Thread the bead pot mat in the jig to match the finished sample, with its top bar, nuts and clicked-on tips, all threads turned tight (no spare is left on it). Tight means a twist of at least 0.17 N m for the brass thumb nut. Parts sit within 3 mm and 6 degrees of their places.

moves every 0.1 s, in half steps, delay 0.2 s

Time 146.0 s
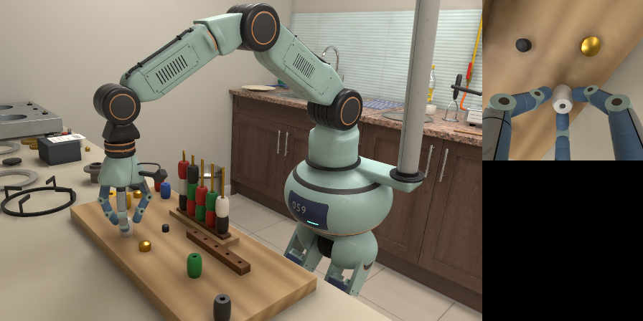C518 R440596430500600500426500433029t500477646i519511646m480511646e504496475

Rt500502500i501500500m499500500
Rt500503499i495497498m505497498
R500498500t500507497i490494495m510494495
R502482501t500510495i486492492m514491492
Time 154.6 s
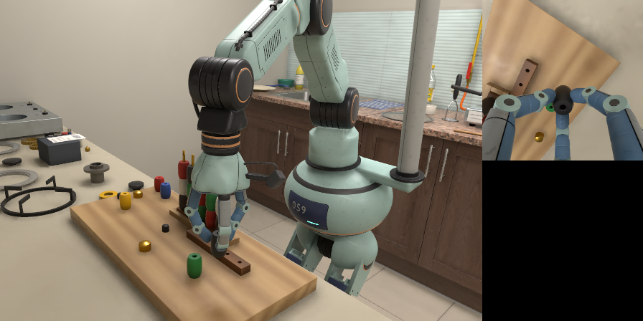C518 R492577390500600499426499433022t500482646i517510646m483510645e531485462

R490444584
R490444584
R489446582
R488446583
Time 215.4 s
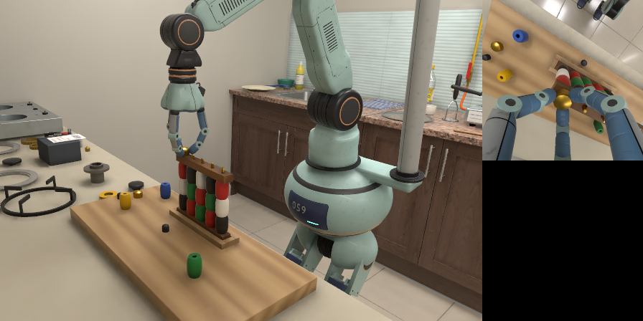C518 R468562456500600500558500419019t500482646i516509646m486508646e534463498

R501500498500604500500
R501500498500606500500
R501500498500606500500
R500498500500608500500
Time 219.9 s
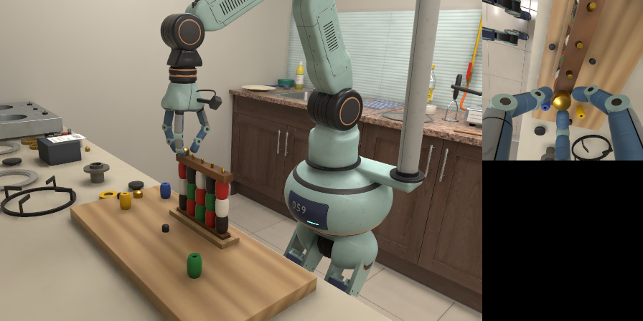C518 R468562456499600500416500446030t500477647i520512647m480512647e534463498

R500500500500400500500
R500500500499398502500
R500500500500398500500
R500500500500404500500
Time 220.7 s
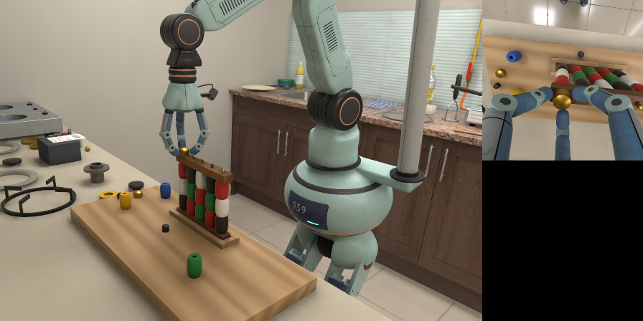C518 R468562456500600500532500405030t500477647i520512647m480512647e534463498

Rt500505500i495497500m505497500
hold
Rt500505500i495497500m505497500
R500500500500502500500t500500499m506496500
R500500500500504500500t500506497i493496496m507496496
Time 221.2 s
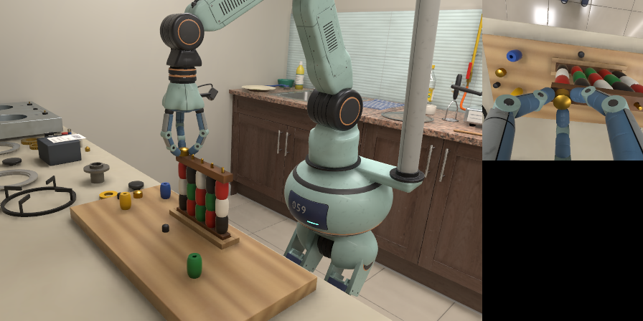C518 R468562456500600500532500405023t500480647i517510647m484510647e534463498

R500500500500510500500t500515493i482489489m518490489
R500502503500522500500t500518491i478487486m521487485
R499500502500536500500t500517492
R500498500500540500500m518487487
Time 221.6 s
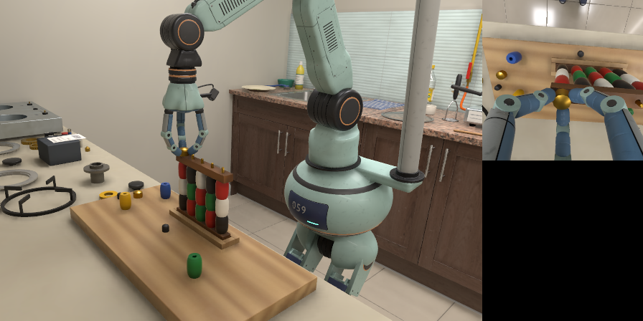C518 R468562456500600500526500403019t500481646i515509646m486509647e534463498

R500498500500542500500i478489487m517486488
R500498500500542500500
R500498500500540500500t500519490i475489484m519484486
R500498500500524500500t500521489i472487482m521482484
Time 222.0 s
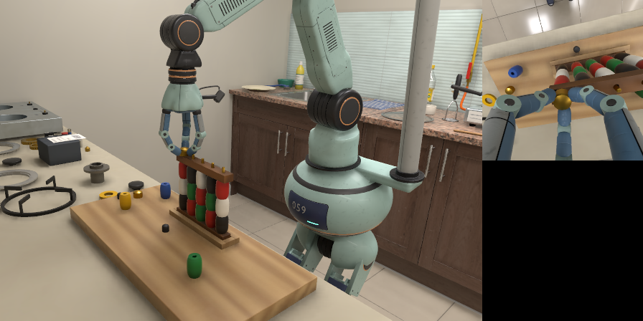C518 R468562456500600500495500400018t500482646i516507646m488510646e534463498

Rt500523487i470486479m523481481
hold
Rm523480481
hold
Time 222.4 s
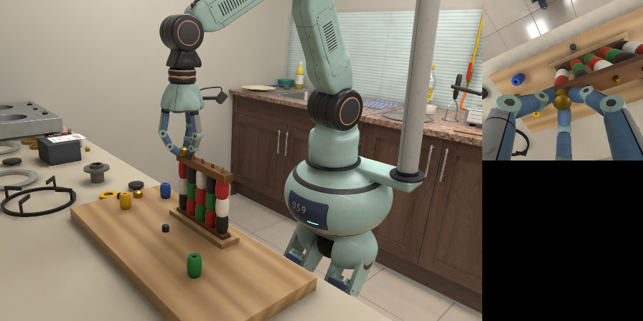C518 R468562456500600500481500402017t500482646i515507646m488510646e534463498

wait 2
R502494501
hold
R500496503500502500500i470487480m522479482
R499496502
hold
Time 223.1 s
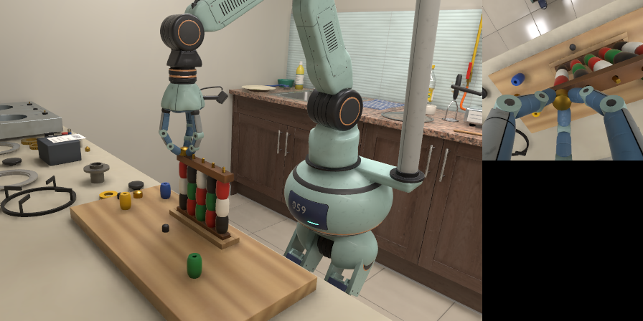C518 R468562456500600500481500402017t500482646i515507646m488509646e534463498

hold
hold
R500496500500522500500
R500496500500544500500
R500496500500552500500
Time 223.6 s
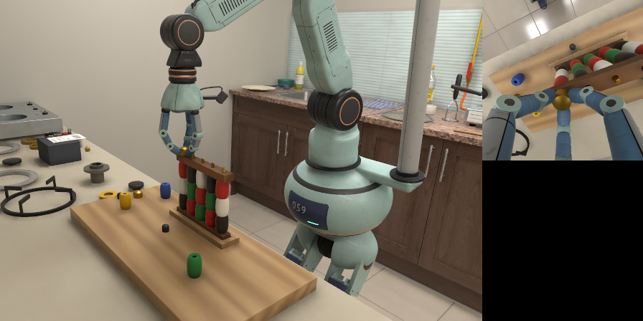C518 R468562456500600500481500402017t500482646i515508646m488509646e534463498

R500496500500550500500t501523488m522479482
R499496502500532500500
hold
Rt501523487m521478482
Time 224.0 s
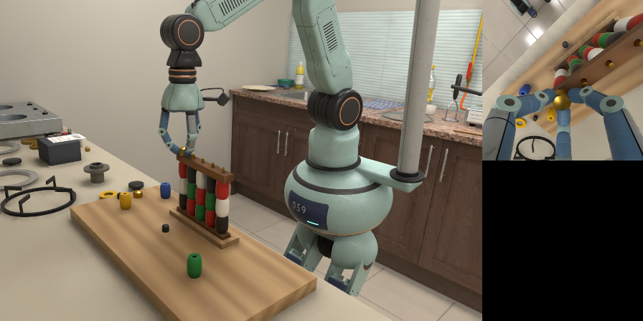C518 R468562456500600500448500414017t500482646i515507646m488509646e534463498

hold
R500498500501504498500
R500498500501524498500
R500498500500544500500
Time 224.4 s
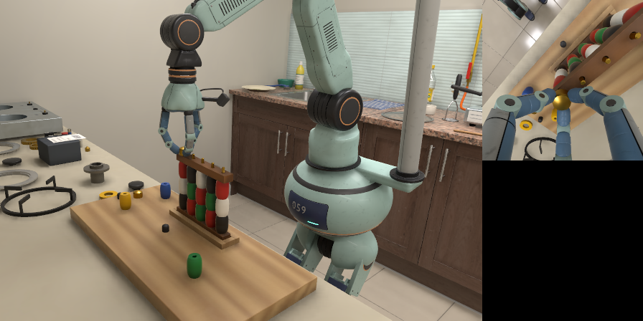C518 R468562456500600500444500417017t500482646i515507646m488509646e534463498

R499498502500552500500
R500498503500550500500
R500498500500530500500
R500496500500512500500
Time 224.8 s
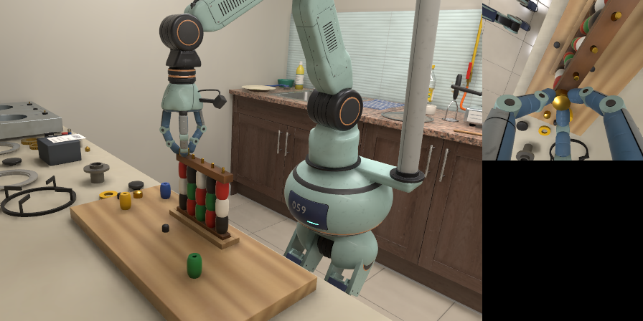C518 R468562456500600500421500438017t500482646i515507646m487508646e534463498

Rt501523487i471488480m520477482
hold
R500498500500500500500t501518491i477490486m518486488
Rt500506497i492497496m506494496
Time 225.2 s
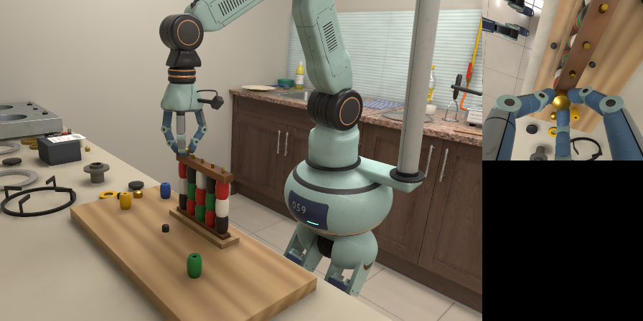C518 R468562456500600500416500446017t500481646i515507646m487508646e534463498

Rt500499500i501500500m499500500
Rt500497500i502501500m497501500
R502498501t500496500i503502500m496502500
Rt500493500i507505500m492504500
Rt500494500i506505500m491504500
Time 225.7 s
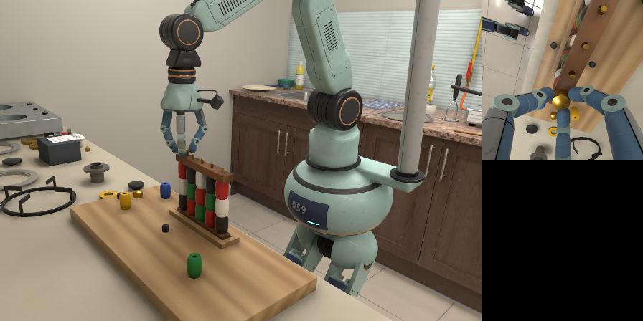C518 R468562456500600500416500446023t500478647i517508646m485510646e534463498

Rt500498500m494502500
R500494500
R500468500
R495446504
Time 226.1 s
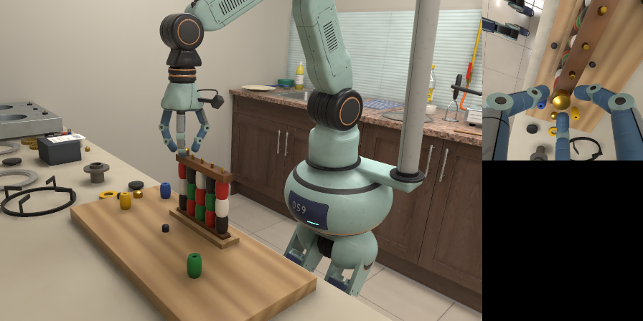C518 R468561456500600500416500446037t500473647i523513646m477514646e534463498

R474470518500496500500
R451508536500494500500
R438546544500492500500
R438566546500492500500
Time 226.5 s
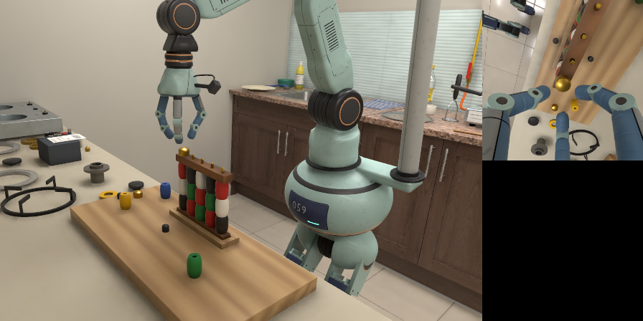C518 R464555459500600500417500444037t500474647i523513646m477513646e535462499

R441572546500492500500
R441574546500492500500
R441574546500492503500
R439574545500492503500
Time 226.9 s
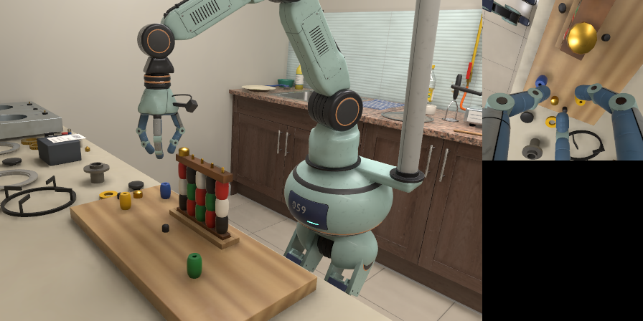C518 R451569469501600500421501439037t500474647i523513646m477513646e524468498

R439574545500492503500
R443574543499492502500
R459566532500494500500
R475554521
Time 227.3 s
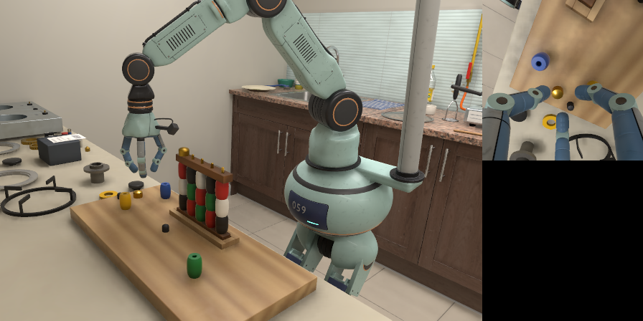C518 R437585478501600500424500435037t500474647i523513646m477513646e510477499

R490530507
R499510502500500503500
hold
hold
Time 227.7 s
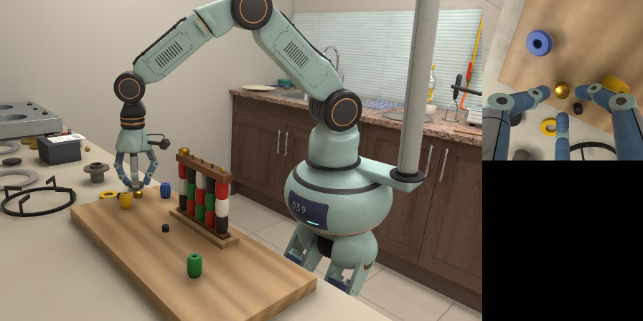C518 R432594482501600500426500433037t500474647i523513646m477513646e502484499

hold
hold
R498500499
R498502499
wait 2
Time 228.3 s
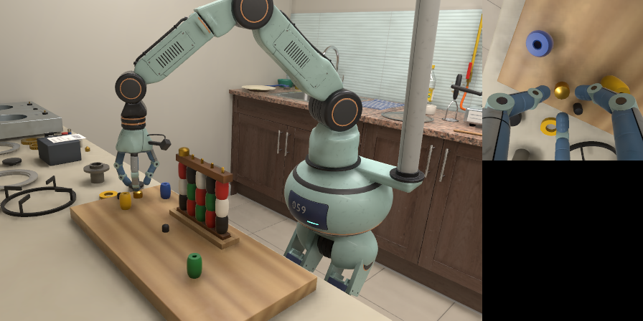C518 R432594482500600500426500433037t500474647i523513646m477513646e502484499

hold
R502516501t500505500i496498500m504498500
R502532501
R500530500t500505500
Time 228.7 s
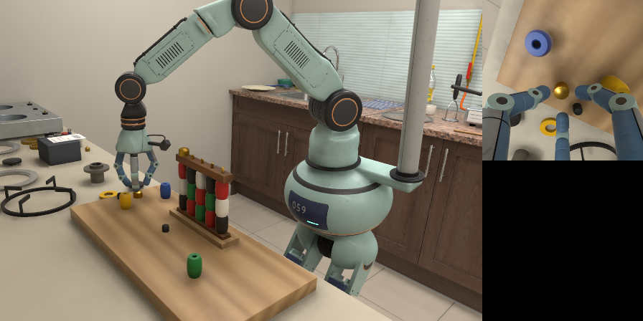C518 R432595482500600500426500433037t500474647i523513646m477513646e502484499

R500518500t500505500i496498500m504498500
R500512500t500505500i496498500m504498500
Rt500501500i496498500m504498500
Rt500498500i496498500m504498500
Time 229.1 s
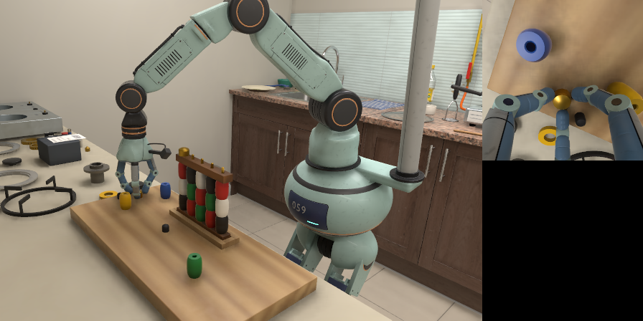C518 R433600482500600500426500433026t500480647i518511646m481511646e500486498

Rt500502499i498499499m502499499
Rt500507497i493496496m507496496
R500496500t500512496i489494494m511493494
R500482500t500512495i487493493m513492493
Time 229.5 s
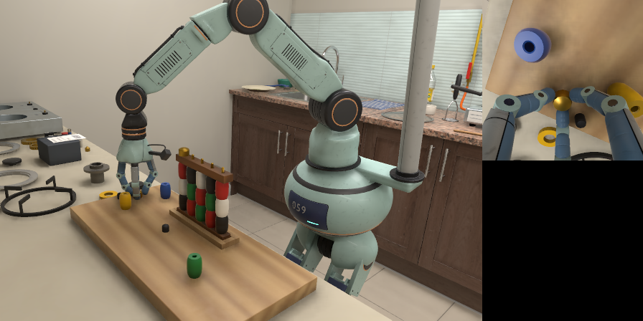C518 R432601482500600500426500433022t500481647i516509647m483510647e500487498

R500460500
R502432497t500510496
R506412495i488492494
R514402488
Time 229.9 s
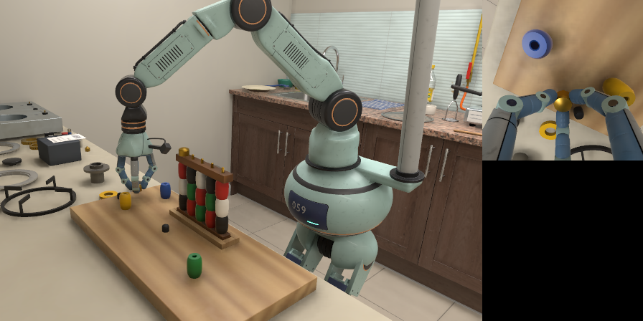C518 R433595482500600500426500433019t500483646i515509646m484509646e501485499

R520404480
R529406471
R539416464
R549426454
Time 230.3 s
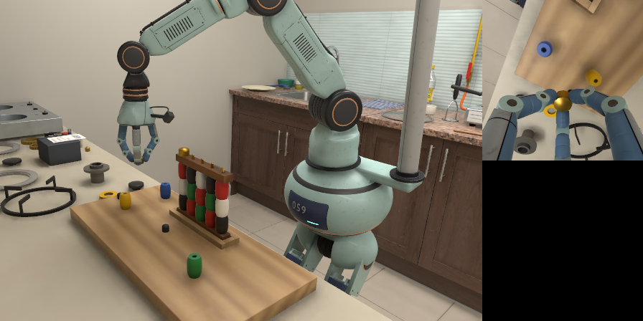C518 R436574478499600500426500433019t500483646i515509646m484509646e511476500

R556438447t500510495m513494494
R564452440
R569464437
R574476433
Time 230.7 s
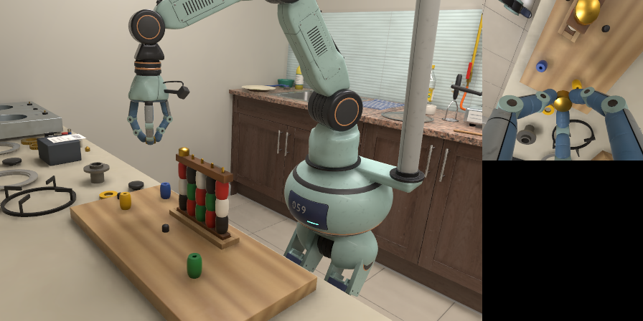C518 R448558468499600500426500433019t500483646i515509646m485510646e522468499

R576484432
R576492432
R576496432
R577498430
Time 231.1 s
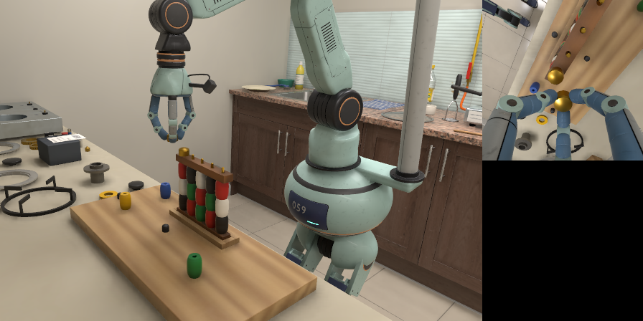C518 R464554454499600500426500433019t500484646i515509646m485510646e532464498

R577498430
R574502433i488493494m510491494
R572506436
R557514450
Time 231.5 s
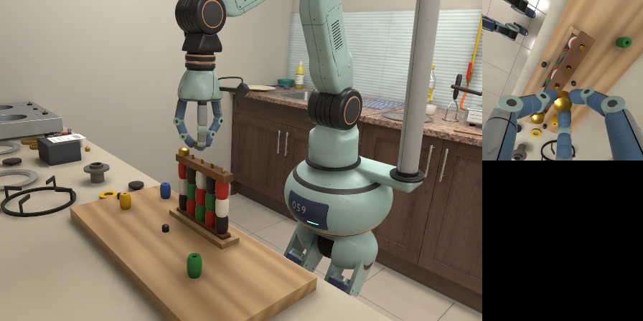C518 R481553439499600500426500433018t500483646i515509646m486511646e539462496

R538520466
R516514485
hold
R500500500
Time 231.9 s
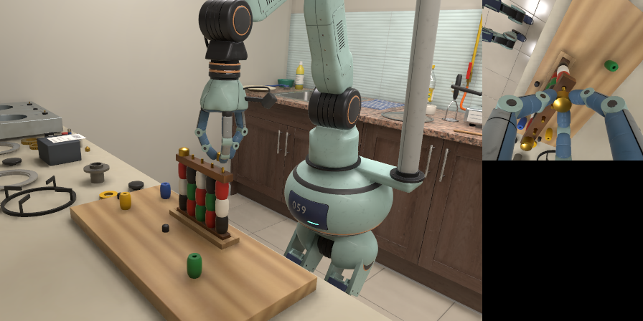C518 R492557429499600500426500433018t500483646i514510646m486510646e542462493

hold
R500502500
R500506500
R500508500t500511495i490492494m510491494
R500510500
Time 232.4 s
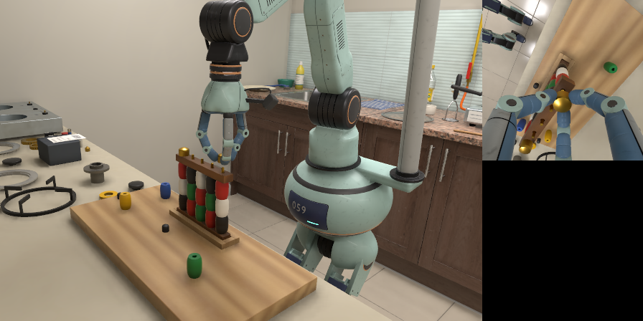C518 R492557429500600500426500433018t500483646i514510646m486510646e542462492

R499512502
R497512500
R498510499
R500510500
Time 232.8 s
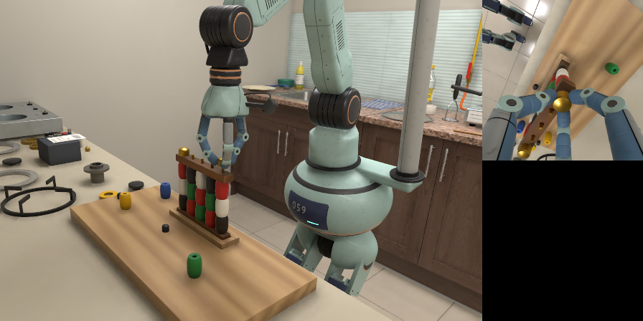C518 R492559429500600500426500433018t500483646i514509646m486510646e541462492

R502510501
R502508501
hold
R500500500
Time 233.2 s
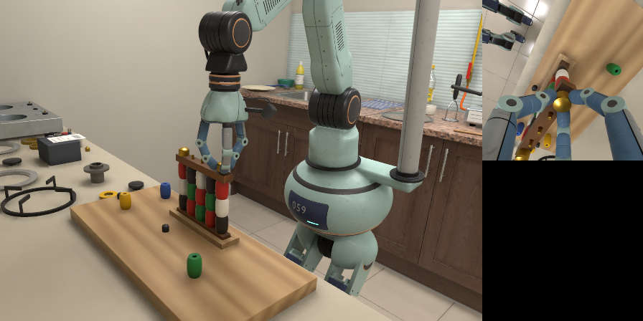C518 R492562429500600500426500433018t500483646i514509646m486510646e540463491

hold
hold
Rm509490494
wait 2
R501500498500516500500
R501500498500536500500
R501500498500562500500
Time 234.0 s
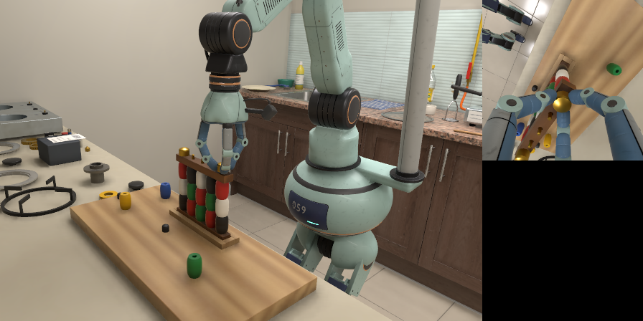C518 R492562429500600500425500434018t500483646i514509646m485510646e540463491

R500502500500586500500
R500502500500596500500i491492495
R501502498500600500500
R501502498500598500500
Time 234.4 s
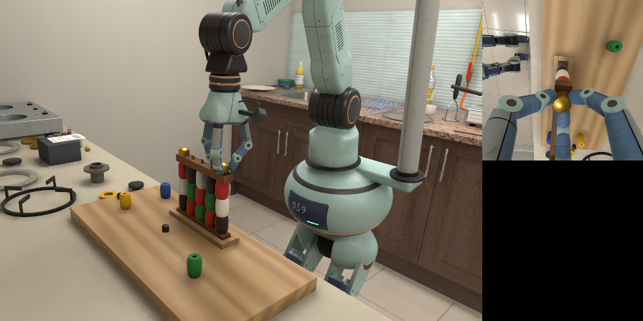C518 R492562429500600500402500481018t500483646i514509646m485510646e540463491

R501502498500600500500
R501502498500598500500
R501502498500596500500
R501502498500600500500
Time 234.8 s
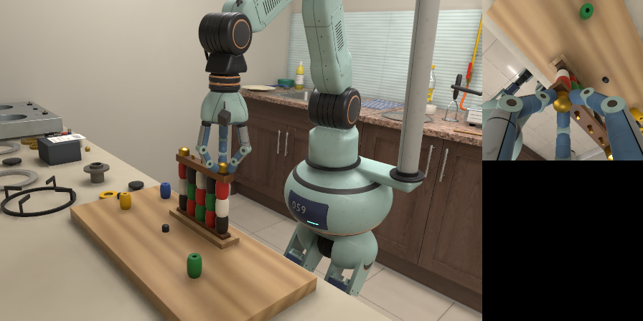C518 R492562429500600500415500553018t500483646i514509646m485510646e540463491

R501502498500600500500
R501502498500598500500
R501502498500598500500
R501502498501600498500t500512494m508490495
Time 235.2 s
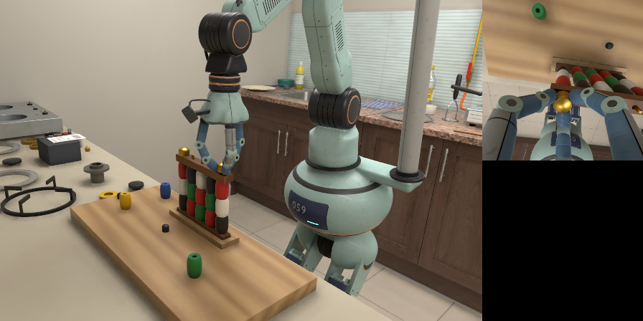C518 R492562429500600500473500596018t500483646i514509646m486510646e540463491

R501500498501592498500
R501500498502558501500
hold
R501502498500502500500
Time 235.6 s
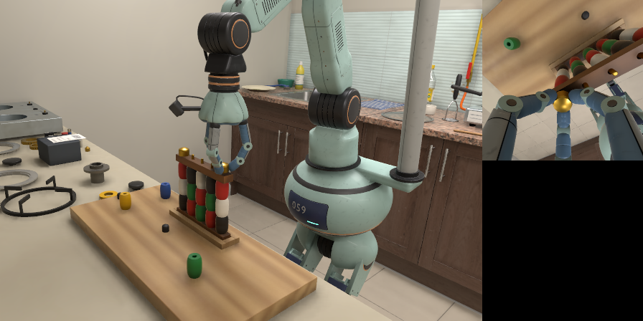C518 R492562429500600500541500591018t500483646i514509646m485510646e540463491

hold
Rt500509496i493494496m506493496
R501500498500496500500t500503499i498498499m502497499
R501498498500488500500t500499500i501500500m499500500
